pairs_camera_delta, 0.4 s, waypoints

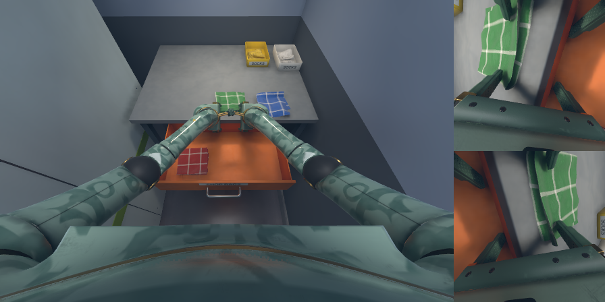R 71 -171 765, -20 -20 96, 0 -98 -20, 106. L -37 -168 761, 20 -20 96, 1 98 20, 106. Base. Head 0 60. Camera 1357, 0 -50 -87

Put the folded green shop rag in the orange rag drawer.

R: position x=+0 y=+5 z=-1 rotation rx=+2.2 ry=+0.0 rz=+0.0 grip=-28 | L: position x=+1 y=+4 z=-1 rotation rx=+2.5 ry=+0.2 rz=+0.2 grip=-28 | base forward=+0 left=-1 turn_left=+0.0 | head pan=-0.1 tilt=+0.0
